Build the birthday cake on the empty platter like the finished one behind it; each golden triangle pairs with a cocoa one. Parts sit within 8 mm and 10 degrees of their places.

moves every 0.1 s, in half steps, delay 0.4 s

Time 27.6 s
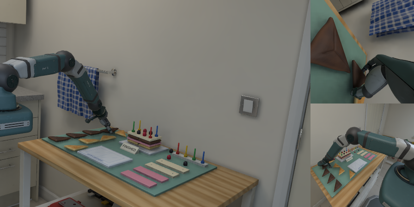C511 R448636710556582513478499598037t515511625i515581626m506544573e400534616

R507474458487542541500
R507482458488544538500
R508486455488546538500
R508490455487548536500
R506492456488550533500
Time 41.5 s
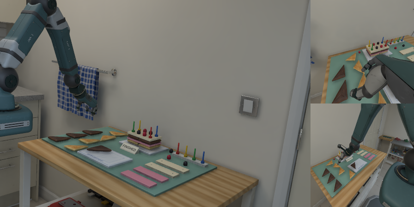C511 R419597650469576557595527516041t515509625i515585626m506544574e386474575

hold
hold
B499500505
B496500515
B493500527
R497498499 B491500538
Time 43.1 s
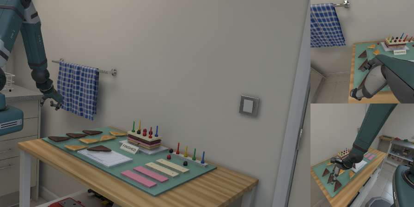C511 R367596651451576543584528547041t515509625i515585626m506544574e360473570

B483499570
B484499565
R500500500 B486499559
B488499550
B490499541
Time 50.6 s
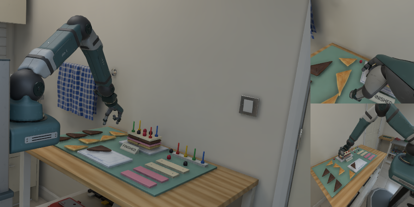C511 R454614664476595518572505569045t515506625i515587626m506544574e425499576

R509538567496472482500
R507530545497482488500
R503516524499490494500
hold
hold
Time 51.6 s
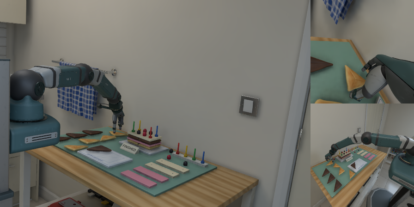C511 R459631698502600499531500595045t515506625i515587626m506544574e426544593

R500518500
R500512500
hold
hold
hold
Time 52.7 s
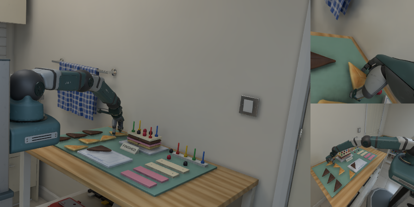C511 R459638698501600500533500594042t515508625i515585626m506544574e426551593

Rt500503500i500496500
Rt500503500i500495500
Rt500499500i500500499
R500500500499492494500t500501500i500499500m500500499
R498500501497484488500t500502500i500498500m500500498
R497500499496476482500m500500497
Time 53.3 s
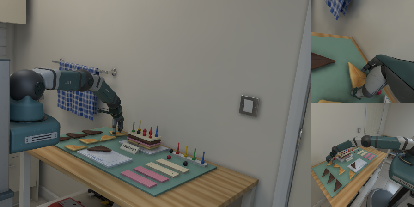C511 R459638698501600500533500594036t515511625i515580626m506544574e426551593

R497500499495470477500
R497500499496466474500
R496500500498464473500
R494500499499466472500i500498500m500500499
R496500498502468473500
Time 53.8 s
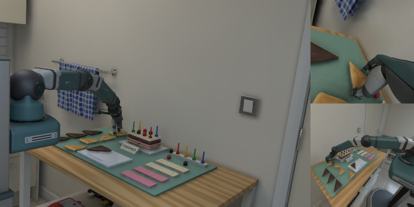C511 R459638698513599499516499599036t515511625i515579626m506544572e425550593

R499500498503474477500
R499502498501482483500t500503500
R497500499501490490500i500497500
hold
hold
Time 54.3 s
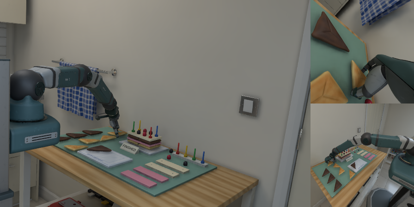C511 R460638698536593505488499599035t515511625i515579626m506544571e424545594

hold
Rt500502500i500498500
Rt500501500i500499500
Rt500499500i500501500
Rt500497500i500503500
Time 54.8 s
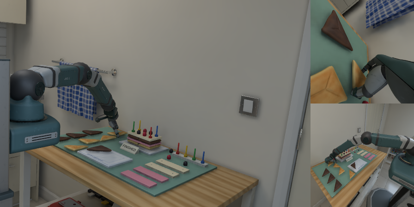C511 R459638698541591508481499598035t515511625i515578626m506544571e424544594

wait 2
Rt500502500i500503500m500500502
Rt500502500m500500503
Ri500501500
hold
Rm500500501
Rt500503500i500497500
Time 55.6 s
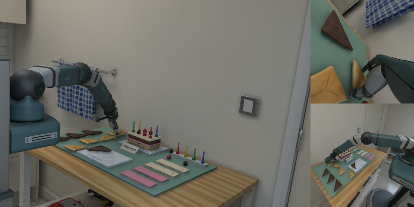C511 R459638698541591508481499598038t515510625i514582626m506544572e424544594

R502500499500504504500
R503502501498508508500t500504500i500496500
Rt500499500i500499500
R500500500t501501499i501498499m500500499
Rm500500498
hold
Rt500503500i500498500m500500498
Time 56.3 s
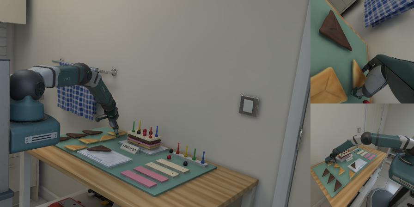C511 R460638698538592506485500599035t515512625i514581626m506544574e424545594

hold
R500498500i500497500
R500488500
R500474496
R497460472
R492456441500502500500
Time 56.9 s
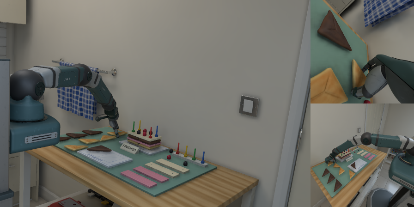C511 R460638698538592506485500599034t516513624i515580625m506544571e424545594

R487462414
R484476397500502500500
R484486390498504501500
R486490389498504501500
R486494389498504501500
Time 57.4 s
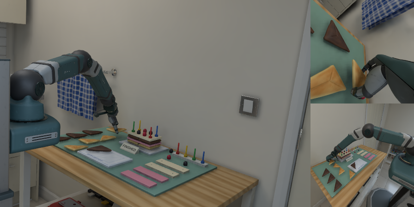C511 R458629687538592506486499599034t515513624i515580625m506544571e424524590

R486496389498504501500
R486498389498504501500
R486500389497504499500
R486502389497504499500
R487502391500506500500
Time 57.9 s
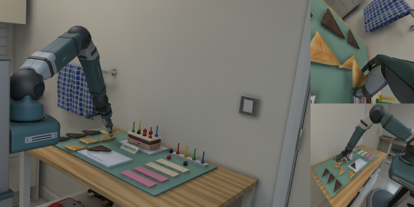C511 R453626657538592505489499599034t515513624i515580625m506544571e423503580

R487504391500506500500
R487504391498506501500
R488506400498506501500
R491508412498506501500
R493512431498506501500
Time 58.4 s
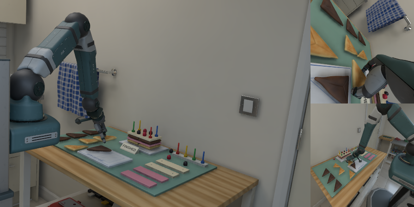C511 R449626627539592504493499600034t515513624i515579625m506544571e423493572

R496512451
R499508475500502500500
R502502492
hold
hold
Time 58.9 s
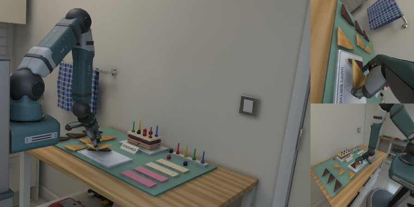C511 R446628607539592501498499600034t515513624i515579625m506544571e425490568

R503510501500496496500
R503522501499494494500
R503524501500496496500
R502522499
R500516500
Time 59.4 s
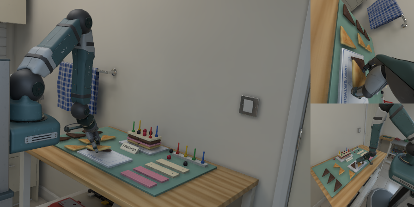C511 R446629605539592501499499600034t515513624i515579625m506544571e426491569

R500512500
R500508500
R500504500
hold
hold
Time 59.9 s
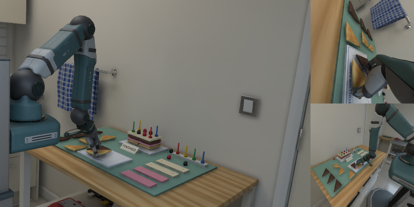C511 R447635605542591502496500600034t515513624i515579625m506544571e428497573

hold
R500500500t500501500i500499500
Rt500499500i500501500
Rt500496500i500504500
Rt500495500i500505500
Rt500497500
Rm500500502
Ri500501500
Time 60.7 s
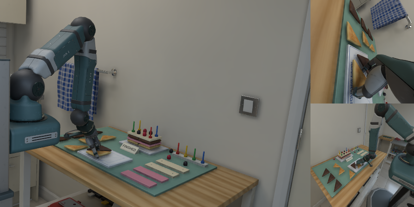C511 R447635605542591502496499600034t515512624i515580625m506544571e428498574

R500500500502500499500m500500502
R501496497511504498500
R501492494521510499500m500500501
R501492494526512500500
R501492494526512500500
R502492496525510499500
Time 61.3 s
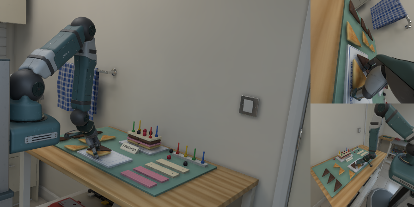C511 R447635605542591503496499600040t515509624i515585625m506544573e428498574

R502494496522508498500
R500498504513504499500
R499500514504500500500
R500500519502498499500
R499500517500498500500
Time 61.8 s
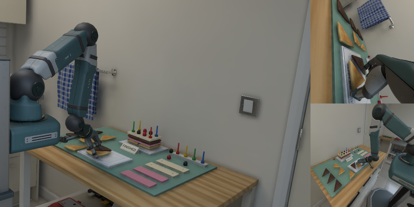C511 R447633605543588518506477597040t515509624i515585625m506544574e431503577

R498500515500498500500
R498500515500498500500
R498500513500498500500
R500498507
R499492503
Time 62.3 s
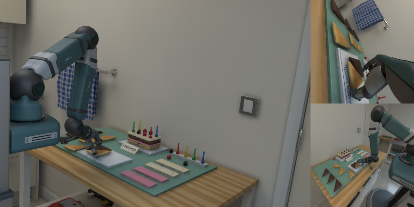C511 R447632608544587523506471596040t515509624i515585625m506544574e431505578

R500484500
R500478500
R500476500
R500480500
R500484500
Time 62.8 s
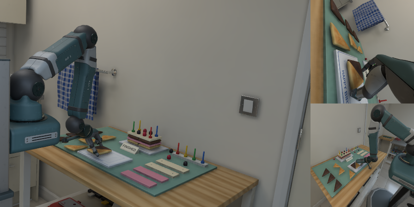C511 R447632611543587524505471596040t515509624i515585625m506544574e430504578

R500490500
hold
hold
hold
R496496517498498501500t500497500i500503500
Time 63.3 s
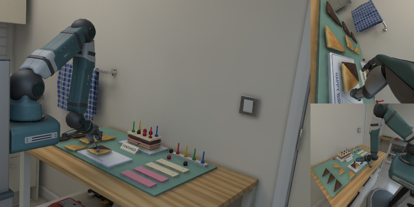C511 R447626611543587524505471596040t515509624i515585625m506544574e428499575

R491492536498496504500
R484494559495494508500
R480496578495492510500t500499500
R476498595493492511500
R474500603491492512500
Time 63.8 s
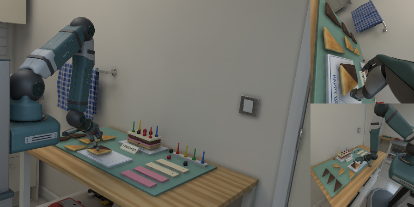C511 R446625614542588524504472596043t515507624i515587625m506544574e426497574

R471502605491494512500
R469502606491494512500
R469504606491496512500
R470504608490496511500
R469506606490496511500
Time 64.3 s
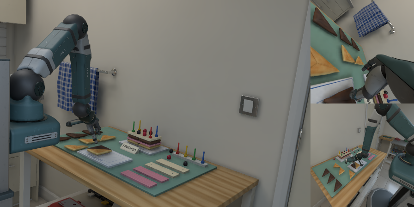C511 R440625636532593520500479598045t515506624i515587625m506544574e420496576

R471508605490498511500
R471508605490500511500
R471510605490500511500
R473510597491500508500
R475510586493500507500
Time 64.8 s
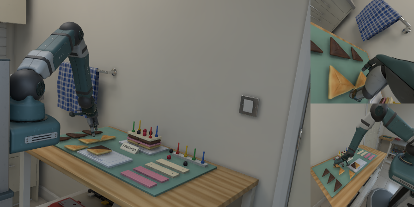C511 R431627668520597510498490599045t515506624i515587625m506544574e414506585

R481512565494500506500
R488512545
R493506523501500502500
hold
R500500500500500500500
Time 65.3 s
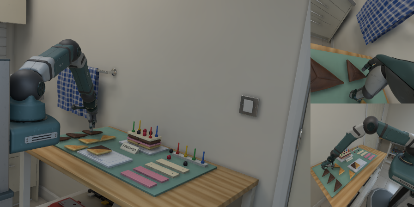C511 R424631692513599501499499600045t515506624i515587625m506544574e411524593

hold
hold
R502514499
R502526499
R500530500
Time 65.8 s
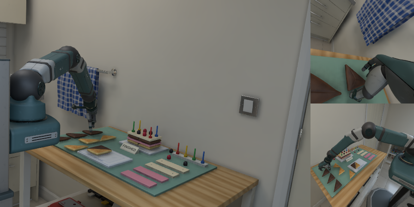C511 R423631695512599500499500600045t515506624i515587625m506544574e410528594

R500524500
R500516500
R501510502
R500506500
hold
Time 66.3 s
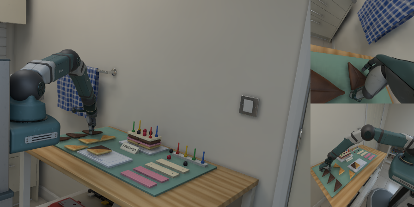C511 R423637694512599500499500600045t515506624i515587625m506544574e410532595

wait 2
R500498500t500505500i500494500
R500496500
Rt500505500i500494500
Rt500504500i500495500
Rt500504500i500495500
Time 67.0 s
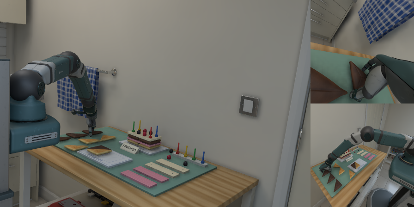C511 R423638695512599500499500600045t515506624i515587625m506544574e410533595

Rt500499500i500499500
Rt500501500i500498500m500500499
Rt500502500m500500498
hold
R500500500501492494500i500498500m500500498
R499500498502482487500
R498500497502474480500
R497500499503470475500i500497500
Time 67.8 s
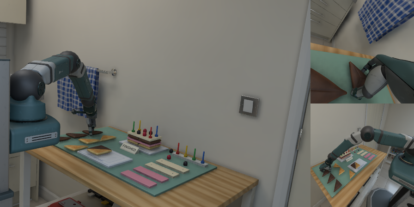C511 R423638695512599501499500600036t515511624i515580625m506544573e410533595

R497500499506466471500
R498502497507466470500t500503500
R497502495510468470500
R497502495511470472500
R498502497510476475500
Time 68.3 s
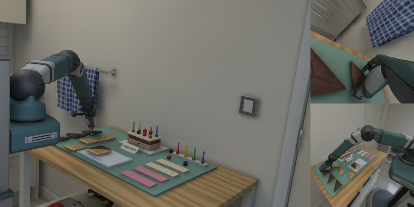C511 R424638695528596507478499598035t515511624i515579625m506544571e409531595

R499502498509482480500
hold
hold
hold
Rt500501500i500499500
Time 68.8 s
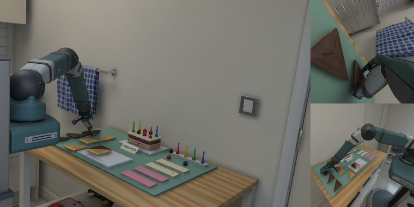C511 R424638694546585524454499589035t515512624i515579625m506544571e408529595

Rt500499500i500501500
Rt500498500i500502500
Rt500497500i500503500
hold
Rt500499500i500503500m500500501
Rm500500502
Rt500501500
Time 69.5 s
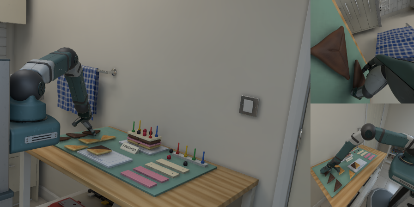C511 R424638694549583528451500587037t515510624i515581625m506544571e408529595

Rm500500502
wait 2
R503500501498504504500t500505500i500495500
R506500501495508508500
R504500500497506507500i500495500
Rt501501500i501498500
Rm500500499
Rt500501500m500500498
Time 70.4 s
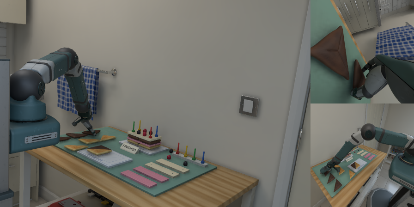C511 R424638694547585525453500588035t515512624i515581625m506544574e408530595

Ri500498500
Rm500500498
R500498500t500502500i500497500
R500488500
R502474499499502503500
R507456489495512510500
R514444477489522521500
R519450470485532528500
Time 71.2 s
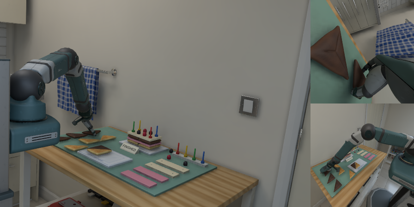C511 R424637694546585524454500589035t515512625i515580626m506544571e408529595

R525466464480540533500
R526476463479542534500
R526480463479544531500
R528482462480546529500
R527484460480546529500
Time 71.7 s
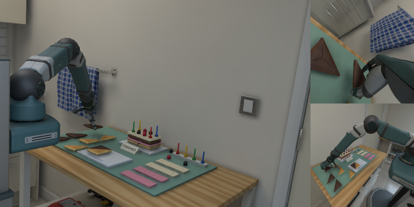C511 R428626687531595505476503597035t515512625i515580626m506544571e411518591

R527488460481548526500
R527490460480550524500
R527492460480550524500
R527494460480550521500
R526494458479550520500
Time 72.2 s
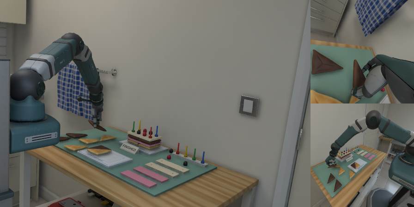C511 R433622676501598480516520597034t515512625i515580626m506544571e416513588

R528496457480550517500
R526496458480552517500
R525496457479552515500
R524498455478550514500
R524498455479552511500t501503500
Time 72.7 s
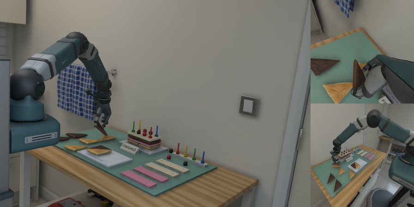C511 R439620664469590470552543574034t515512625i515580626m506544571e421512586

R522498456477552509500
R522500456476552507500
R522500456476552507500
R521500454475552506500
R519500455474550504500t500502500
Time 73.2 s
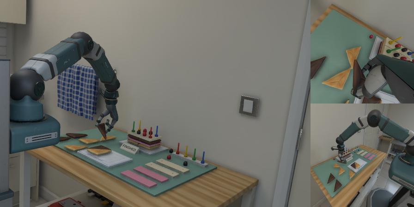C511 R444619654446580474572560536034t515513625i515580626m506544571e425512584

R519502455473550502500
R518502456472550501500
R517502455471550499500
R517500455470550497500
R517502455470550497500
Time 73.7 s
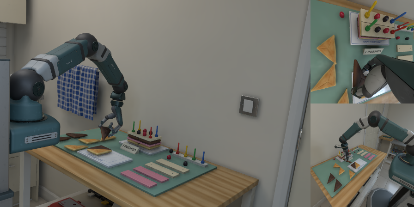C511 R450619642432573487574566485034t516513625i515580626m506544571e431513582

R516504457467548497500
R516506457466546495500
R515506456465546493500
R515506456464544491500
R514508458464544491500
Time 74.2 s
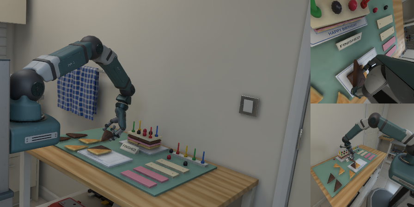C511 R455620629431572501553551432033t516513625i515580626m506544571e437516581

R514514458463542490500
R514518461465538489500
R512522467469532491500
R509526476477522493500
R505528485483514496500
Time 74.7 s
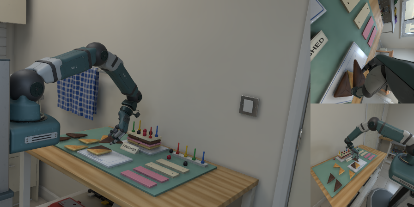C511 R460622618438578504524523406033t516513625i515580626m506544571e442521580

R502518492491508496500
hold
R500498500500500500500
hold
R500500500
